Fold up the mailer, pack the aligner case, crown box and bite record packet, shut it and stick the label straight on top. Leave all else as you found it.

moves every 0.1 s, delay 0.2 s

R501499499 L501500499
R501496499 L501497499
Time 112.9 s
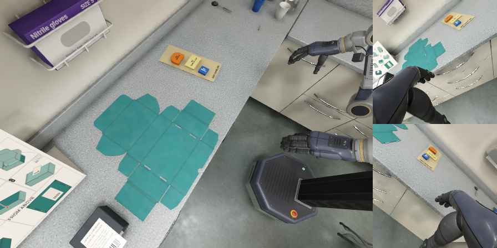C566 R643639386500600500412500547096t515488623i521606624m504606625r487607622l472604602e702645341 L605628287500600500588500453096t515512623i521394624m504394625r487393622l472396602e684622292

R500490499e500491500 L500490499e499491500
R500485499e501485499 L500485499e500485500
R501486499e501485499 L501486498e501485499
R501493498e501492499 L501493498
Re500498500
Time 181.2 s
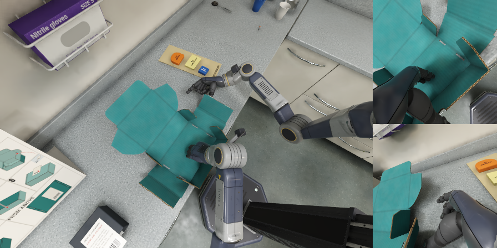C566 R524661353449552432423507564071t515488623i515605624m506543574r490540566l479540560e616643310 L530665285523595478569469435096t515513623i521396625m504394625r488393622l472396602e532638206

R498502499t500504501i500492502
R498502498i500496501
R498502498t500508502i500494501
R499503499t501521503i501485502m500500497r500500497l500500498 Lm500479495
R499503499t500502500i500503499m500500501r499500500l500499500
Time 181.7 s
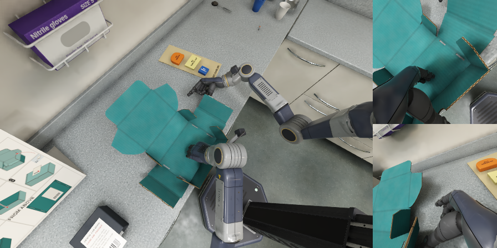C566 R523662352449552432423507564057t515496625i515592627m506543574r490540566l479540560e616643310 L530665285523595478569469435096t515513623i521396625m504394625r488393622l472396602e532638206

R498502499m500500501r500500501
R498502498t500492498
R498503498t500499499i500502498
Ri500499498
R496503495499501500500t500502499 Lm500479494
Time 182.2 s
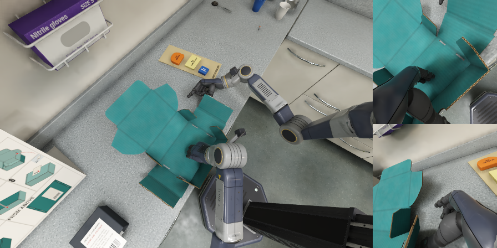C566 R523663352449552432423507564055t515498625i515593627m506543574r490540566l478539560e616643309 L530665285523595478569469435096t515513623i521396625m504394625r488393622l472396602e532638206

R490504483498504499500t500503500i500501499
R486504477495505497500t500503500i500499500
R486501482490501495500t500508500i500491500m500500499r500500499l501501499
R488498488485496493500t501521500i501478499m500500497r500500497l501501498 L499508500t500499501i500499500m500480495r500501500
R489498491484494492500t503538495i503463493l501500497
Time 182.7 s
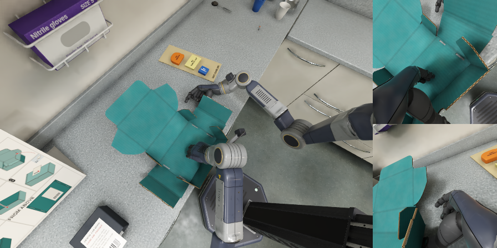C566 R518664344448549430426516566048t514503625i515588626m506543574r490540566l479539560e616644306 L530665284523595478569469435096t515513623i521396625m504393625r488393622l472396602e532638206

R489499490484495491500t501495500i499509500m500500501r500500501l500500501 L498508502t500495502i500502501m500493500r500505500l500503502
R488500487484495491500t501481500 L497508502t500487503i500505501m500501500
R488501487487492494500t501469500i498526502l500500502 L496509502t500474504i499512503m500505501r500505500l500504502
R490501489491488501500t503479498 L497509501t501456501i499520504m501508501
R491500492494485506500t503487498 L498508501498501497500t501448496i499521502m501509501r500502500
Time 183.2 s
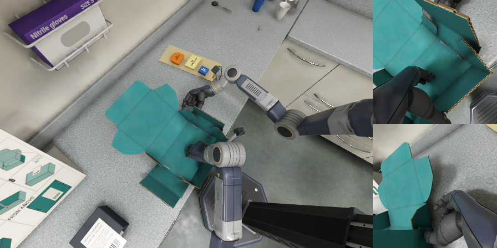C566 R513663337464533413424544548045t514506625i515588626m506543574r490540566l479539559e608640315 L529665286523595478569468435088t516505625i521403627m503400625r488399622l472399604e531637207

R492500494495484507500 L497509501t500458497i500511501m501507502
R493500495497486508500t502498500 L494510502t500473494i500505499m500506500r500503500l500502501
R500496493502491511500t501511502i501491500m500500499r500500499 L497508501t503467483i500529489m500532497r500511500l501509504
R506493491507495514500t501530502i502476499m500500497r500500497l500501498 L497508501t502469485i500526490r500511500l501511504
R509490490510498515500t501544497i503461493 L497507501t500485494i501508494m500516499
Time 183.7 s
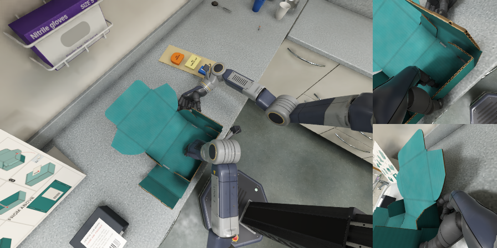C566 R511662333484524404408532524053t516498624i515588625m506543574r490540566l479539559e599633324 L527667288523595477568467435019t517467624i520441626m504425625r487404621l472405607e530637208

R512490489509499513500i503467494m500500497r500500497 L495506502t499506500i501485502m500497501r500514501l499512502
R516490487504501509500i503475493m500500497r500500497l500500498 L494506503t499526503i501473504m500481503r500508501l500505500
R517490484499503505500t502512497i501487497m500500497l500500498 L495506503t499517502i500486502m500493501r500514501l499510500
R516492484497503500500t502503500i500492499m500500497r500500497l500500498 L498505501t499515501i500488501m500492501r500503501l500501500
R512495484497501497500t503498501i500495500m500500497r500500497l501501498 L498505500t500506499i500487501m500490501
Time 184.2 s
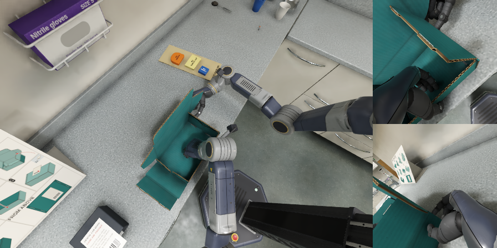C566 R518657329478529407405513527009t513531622i517566624m506544569r491540562l479540556e608640315 L525668289524594477568466435039t515484625i521432624m504430624r487423621l472418609e529636209

R507498486t504494502i501495500m500500497l500501498 Li500483502m500487503r500496501
Rt503492501i501494499m500500497r499501498l500501498 Lt501498500i501481502m499485503r500495501
Rt501493501i501493499m500501499 Lt502496500i501479502m499484503r500493501
R500502490t500494501i501492499m500501501r499501501l500500501 Lt502495500i501478501m499482503r500493501
Ri501491499m500500503r500501502l500499502 Lt501493500i500486502m500490503r500496501l500502500
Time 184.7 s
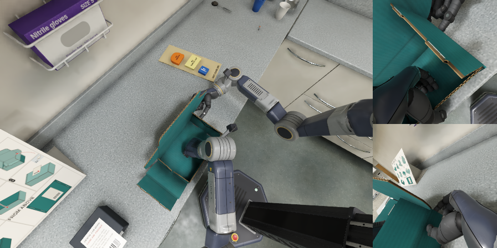C566 R521655328476528407406516529020t515525623i514577626m506544565r490541558l478541553e611641311 L525668289524594477568467435047t514491624i521431624m504427623r488424621l472418610e529636209

Rt501496501i502491500m500499504r500500503l501499503 L498506500t501493500i500485502m500490503
Rm500499504r500500503 L497507501t501494500i500496502m500496502r500504500l500505500
Rm500500503l501499502 Lt502480498i500505500m500501501r500506500l500508500
Ri502489499m500500502r500500502 L497507500t503467493i500511498m500505500
Rm500500502l500500502 L498506499t503466493i500511498
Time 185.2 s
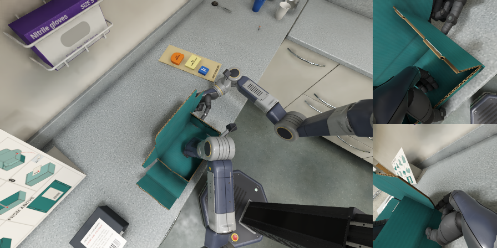C566 R521656327476527407406516529025t514522624i513580626m506543570r490541562l479540556e611641311 L525668290524594477568467435043t514487624i521431624m504427624r488426622l472424610e529636209

Rr500500502l500500501 Lt502475495i500505498m500502500
Rt501498500l500500501 Lt502488499i500496501m500497501
Lt502495500i500492502m500495501
Rm500500501 Lt501499501i500491502m500494502
Lt501500501i500493501m500493502
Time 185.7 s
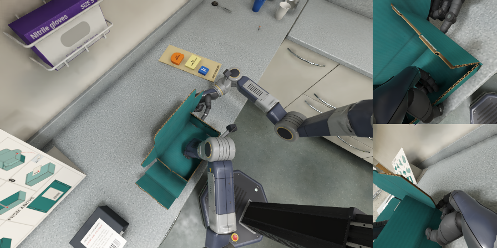C566 R521656327476528407405516529028t514520624i513582626m506543572r490541564l479539558e610641311 L525668289525594477568466435030t514479623i521436624m504432623r488430622l472428610e529636209

R501500493497499498500 Lt501501501i500492502
R500498494493502492500 Lt501500501i500492502m500492503
R499496495489504488500 Lt501499500
R499496495488505487500e503500501 Lm500492502
R499496495490507487500 Lt501497500i500491502
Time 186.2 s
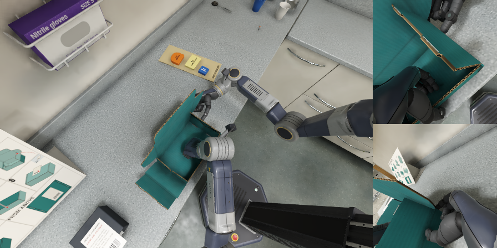C566 R520654327474520405410530531029t513519624i513581626m506543573r490541564l479539558e611641311 L525668290525594477568466435039t514487624i521435624m504431623r488429622l472428610e529636209

R499496493494511488500 Lt501497500
R498496490497514491500
R498497488500516493500
R498499486503517495500 Lt502497501
R497500484507517498500
